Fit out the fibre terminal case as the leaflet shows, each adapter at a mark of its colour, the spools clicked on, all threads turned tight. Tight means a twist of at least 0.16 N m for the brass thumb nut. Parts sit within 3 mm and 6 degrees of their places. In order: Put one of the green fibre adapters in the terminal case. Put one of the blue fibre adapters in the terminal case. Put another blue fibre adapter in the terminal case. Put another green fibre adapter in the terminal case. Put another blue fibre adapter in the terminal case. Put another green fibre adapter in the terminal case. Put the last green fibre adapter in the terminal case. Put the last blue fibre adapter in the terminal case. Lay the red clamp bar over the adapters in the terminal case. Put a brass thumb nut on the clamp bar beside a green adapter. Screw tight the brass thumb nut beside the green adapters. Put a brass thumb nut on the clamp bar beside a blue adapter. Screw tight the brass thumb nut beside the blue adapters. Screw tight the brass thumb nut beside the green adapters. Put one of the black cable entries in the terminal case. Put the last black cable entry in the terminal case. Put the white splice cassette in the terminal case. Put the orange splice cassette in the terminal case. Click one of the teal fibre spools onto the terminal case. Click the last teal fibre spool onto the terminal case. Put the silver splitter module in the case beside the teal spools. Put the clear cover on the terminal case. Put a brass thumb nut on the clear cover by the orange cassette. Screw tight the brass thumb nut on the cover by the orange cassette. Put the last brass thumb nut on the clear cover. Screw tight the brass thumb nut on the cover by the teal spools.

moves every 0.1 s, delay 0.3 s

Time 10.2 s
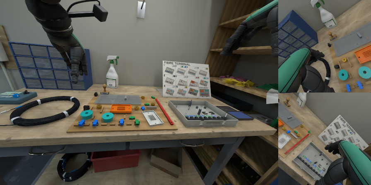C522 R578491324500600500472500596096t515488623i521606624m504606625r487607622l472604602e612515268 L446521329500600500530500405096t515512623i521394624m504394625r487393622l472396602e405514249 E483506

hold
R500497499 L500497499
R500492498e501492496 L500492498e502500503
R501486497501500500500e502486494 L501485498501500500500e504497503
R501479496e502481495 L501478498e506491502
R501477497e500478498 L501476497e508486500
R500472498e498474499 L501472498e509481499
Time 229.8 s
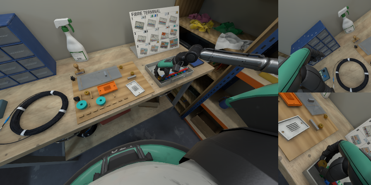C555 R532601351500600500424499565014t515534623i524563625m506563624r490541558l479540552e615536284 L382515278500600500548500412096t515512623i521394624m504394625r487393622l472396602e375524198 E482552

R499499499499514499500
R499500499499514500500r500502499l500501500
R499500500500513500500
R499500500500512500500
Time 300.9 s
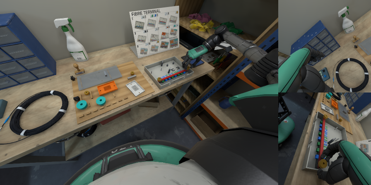C555 R582601375500600500402500480026t515526624i524567625m506567625r490540566l479539560e599543302 L382515278500600500548500412096t515512623i521394624m504394625r487393622l472396602e375524198 E482552

R500499499500551501500t502518495i499492498m500492497r500500497l501500497
R499498498500553501500t504525491i498489496m500489495
R498498497500550501500t506522493i498490497m500491497r500500497l501501497
R497498497500546501500t508517495i498492498m500494498r500500497l501500497
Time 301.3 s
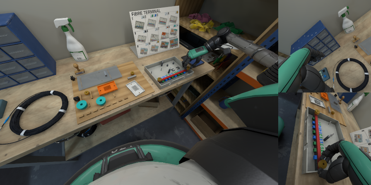C555 R582601375501600500400501501021t515529624i524564625m506564625r490540566l479539560e607542294 L382515278500600500548500412096t515512623i521394624m504394625r487393622l472396602e375524198 E482552

R497498498501542501500t509495502i500499500m500504502r500500502l500500502
R496498498501539501500t510494503m500505503r500500502l500499503
R495498498500538501500t511494502i500498500m500506502r500500502l500499502
R495499499499538501500t509498501m500502501r500500502l500500502
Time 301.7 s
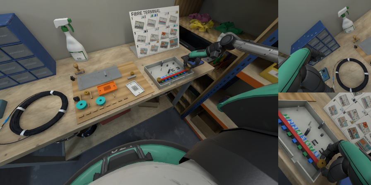C555 R582601375501600499431501572011t508535622i524564625m506559623r490540562l479540556e617534280 L382515278500600500548500412096t515512623i521394624m504394625r487393622l472396602e375524198 E482552

R497499501500540500500
R499500501500542499500t498502500
R500500502500547499500t496502500i500501500m500499499
R502500502500551499500i500501500m500499499
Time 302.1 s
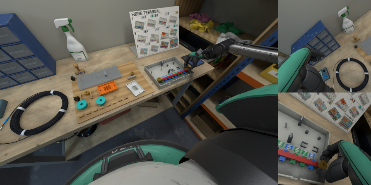C555 R582601375500600499480501598021t519528625i524563625m506565626r490540564l479538558e619530276 L382515278500600500548500412096t515512623i521394624m504394625r487393622l472396602e375524198 E482552

R501500502500553499500t497502499m500498499e482520531
R501499502499553499500
R501498502499553499500m500498500
R501500501499549499500t499499499i500504500m500502500
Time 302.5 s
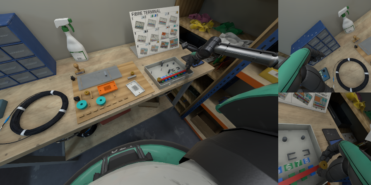C555 R582600376499600500544500590021t516528625i524563625m506565626r490540566l479539560e617535282 L382515278500600500548500412096t515512623i521394624m504394625r487393622l472396602e375524198 E482552

R500499501499531499500t500495500i500507500m500507500
R500499500499507499500i500506500m499507499
R500500499499479499500t501496500
R500500498500458500500t501499500m500501500
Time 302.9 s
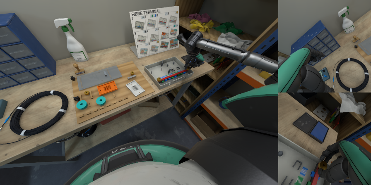C555 R582600376499600501593501537021t514528624i524564625m507564626r490540566l479539560e607543295 L382515278500600500548500412096t515512623i521394624m504394625r487393622l472396602e375524198 E482552

R499499497500448501500
R499499497500446501500
R499500498501446501500
R499500499501447501500
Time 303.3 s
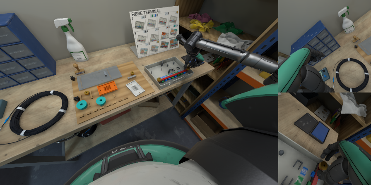C555 R582600376500600500584500554032t515523624i524570625m506571625r490540566l479539560e609542291 L382515278500600500548500412096t515512623i521394624m504394625r487393622l472396602e375524198 E482552

R500499499501451501500
R501499500501456501500
R502499500502459501500
R502499501502461501500
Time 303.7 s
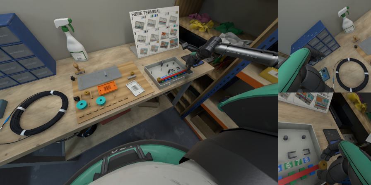C555 R582600375500600499532501595031t515524624i524570625m506570625r490540566l479539560e618533279 L382515278500600500548500412096t515512623i521394624m504394625r487393622l472396602e375524198 E482552

R502499501501462501500
R501499501501460500500
R501499501501458500500
R501500501501455501500
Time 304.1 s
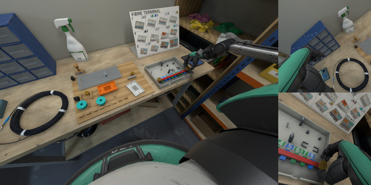C555 R582600375501600499464501593031t515524624i524570625m506570625r490540566l479539560e619530276 L382515278500600500548500412096t515512623i521394624m504394625r487393622l472396602e375524198 E482552

R501500501501450501500e479521535
R501500501501447500500
R500500502500446499500
R500502500499455499500t500504500i500496500m500496500
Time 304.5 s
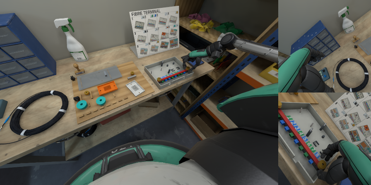C555 R582600375501600500423501563031t515524624i524570625m506570625r490540566l479539560e616536283 L382515278500600500548500412096t515512623i521394624m504394625r487393622l472396602e375524198 E482552

R499500500499474499500t500505500i500495500m500495500
R501500499
R502501499500500499500t500501500i500499500m500499500
R501501499500509499500t501511497i499495498m500495498r500500499l500500499
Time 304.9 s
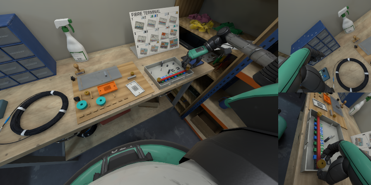C555 R582601375499600501401499488030t515524624i524569625m506570625r490540566l479539560e601544300 L382515278500600500548500412096t515512623i521394624m504394625r487393622l472396602e375524198 E482552

R500500500500528500500t502521493i499489497m499490496r500500497l501500497
R500499500499545500500t503525491i498487496m499488495e538485460
R499498499500553501500m500491497r500500497
R499498498500552501500t506522492m500494498r500500497l501500497
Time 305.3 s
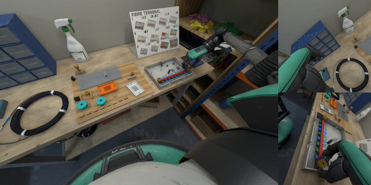C555 R582601375500600500401500485020t515530624i524565625m506565625r490540566l479539560e600544301 L382515278500600500548500412096t515512623i521394624m504394625r487393622l472396602e375524198 E482552

R498498497500548501500t510518494i499490497m500498499
R497498498500545501500t510512497i499492498m500499500r500500497
R496498498500542501500t510509498i499494499m500500501r500500497l500500498
R495498499500539501500t510506499i498495499m500501501l500500498
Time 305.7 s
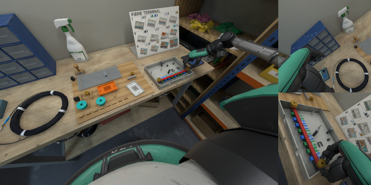C555 R582601375501600500414501550012t509534623i523564625m506559623r490540562l479539556e614537285 L382515278500600500548500412096t515512623i521394624m504394625r487393622l472396602e375524198 E482552

R494499499500537500500t508504499i499496499m500502501r500501498l500501498
R494499500500538500500t506503499m500502500
R495499501500540500500t504502499i500497499m500502500r499502500l500502500
R496499501500543500500l500501501
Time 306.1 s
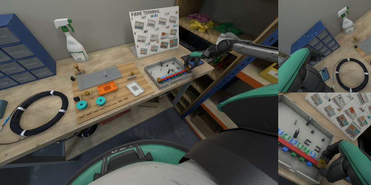C555 R583601375500600499452501588014t511533623i524564625m506560624r490540559l479539554e619531277 L382515278500600500548500412096t515512623i521394624m504394625r487393622l472396602e375524198 E482552

R497499502500548499500t504508498i499497499m500498499
R499499503500552499500t503513497i499495499m500495499l500500499
R500499503500553499500t501516495i499493498m500492497r500501499
R501498503500554498500m500492497r500501498l500501498e476522535
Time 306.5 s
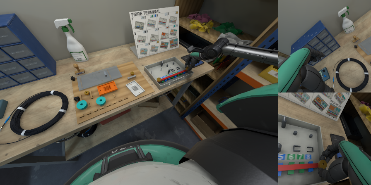C555 R582601375499600499506501600019t514530624i523563625m506563625r490541558l479541553e618532278 L382515278500600500548500412096t515512623i521394624m504394625r487393622l472396602e375524198 E482552

R502498503500554498500t501514496i500495499
R501497502500544498500t500508498i500498499m500496498
R501498501500525499500t500501500i500501500m500500501r500500501l500499501
R501498501500499499500t501499500i500502500m500501500l500499501
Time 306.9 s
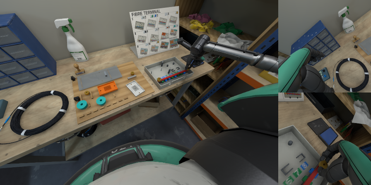C555 R582601376499600500578501563015t517532624i523561624m506564625r490542557l478541552e611540289 L382515278500600500548500412096t515512623i521394624m504394625r487393622l472396602e375524198 E482552

R501498500500472500500t501499500i500502500m500501500
R500499499500455500500t501499499i500503500m500502499
R500499498500448500500t500498500i500503500m500503500
R500499498500446500500t499497499i500504500m500504500
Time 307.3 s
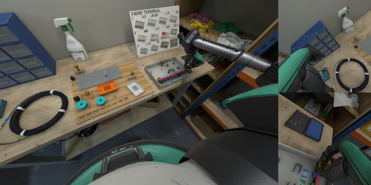C555 R582600376500600501595500531018t516530624i523561624m506565626r490542557l478541552e605544296 L382514278500600500548500412096t515512623i521394624m504394625r487393622l472396602e375524198 E482552

R500499498501446501500t499497500
R499499499501448501500i500502500r500499501
R500499499501453501500i500502501r500498503l501498503
R501499500501457501500t499499501i500503501r500498504
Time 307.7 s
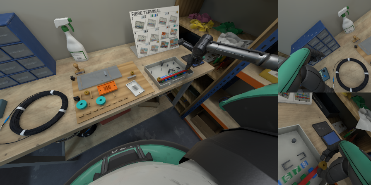C555 R582600376500600499553500585024t517527624i523565624m506567625r490542558l478541552e615536284 L382514278500600500548500412096t515512623i521394624m504394625r487393622l472396602e375524198 E482552

R502499500501460501500t499499501r500498504l501499505
R502499501502462501500m500501500r500499503
R502500501501462501500t499499500r500500502
R501500501501459500500r500500502l500500502
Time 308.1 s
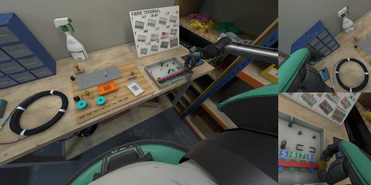C555 R582600375501600499487501599028t516525624i523568625m506569625r490540560l478539554e619530276 L382514278500600500548500412096t515512623i521394624m504394625r487393622l472396602e375524198 E482552

R501499501501457500500r500500502
R501500501501453501500r500500502l500500502
R501500501500450500500e477521536
R500501501500447500500r500501501
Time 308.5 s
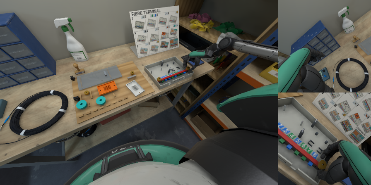C555 R582600375500600499442501581030t515524625i523569625m506570625r490540563l479539558e618533279 L382514278500600500548500412096t515512623i521394624m504394625r487393622l472396602e375524198 E482552

R500500501500446499500
R500501500500459499500
R500499500499480499500
R501500499499495499500
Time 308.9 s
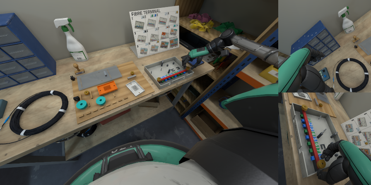C555 R582600375500600501401500517031t515524624i523569625m506570625r490540566l478539560e609541292 L382514278500600500548500412096t515512623i521394624m504394625r487393622l472396602e375524198 E482552

hold
hold
hold
R499500499t500503500i500497500m500497500
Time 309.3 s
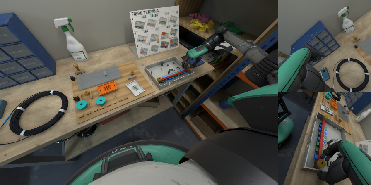C555 R582600375499600500402499480031t515524624i523569625m506570625r490540566l478539560e599544302 L382515278500600500548500412096t515512623i521394624m504394625r487393622l472396602e375524198 E482552

R499500497t500505500i500495500m500496500
R500500497500501500500t500505500m500496500
R501500499500505500500t500505500i500496500m500496500
R500500500500522500500t500503499m500499500
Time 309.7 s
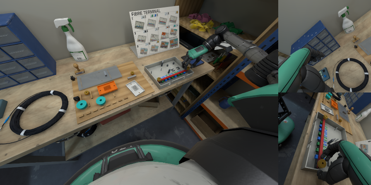C555 R582601375500600500402500480030t515524624i523569625m506570625r490540566l478539560e599544302 L382515278500600500548500412096t515512623i521394624m504394625r487393622l472396602e375524198 E482552

R500500499500541500500t501511496i499494498m500495498r500500498l501500498
R500499498500551501500t501514496i499493498m500494498r500500497
R499498498500553501500t503516496m500494498l501500497
R498498498500550501500t507518495i499491497m500493497r500500497l501500497
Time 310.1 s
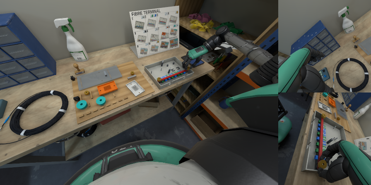C555 R582601374500600500401500486020t515529624i523564625m506565625r490540566l478539560e604543298 L382515278500600500548500412096t515512623i521394624m504394625r487393622l472396602e375524198 E482552

R497498498500546501500t509516496i499492498m500495498r500500497
R497498498500542501500t507496501i500499500m500501501r500500502l500500502
R497498498500539501500t508496502m500501502r500501503
R496499499500538501500t508496502
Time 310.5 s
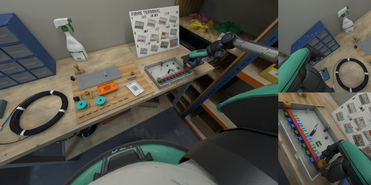C555 R582601374501600500416501554015t509533623i524564625m506563624r490540563l479539557e616535281 L382514278500600500548500412096t515512623i521394624m504394625r487393622l472396602e375524198 E482552

R497499499500538500500t505499501i499498500m501500501r500500502l500500502
R498500500500540500500t501500500m501499500
R500500501500542499500t498501500m501498499
R501500501500547499500m500496499
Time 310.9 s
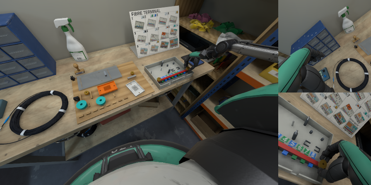C555 R582601374500600499466501594020t516529625i524564626m506565626r490541565l479539559e619530276 L382514278500600500548500412096t515512623i521394624m504394625r487393622l472396602e375524198 E482552

R502500501499551499500i500501500m499495499
R501500501499553499500m499496499e483522530
R501500501499553499500t499501499m499496498
R500500501500553499500m499496498
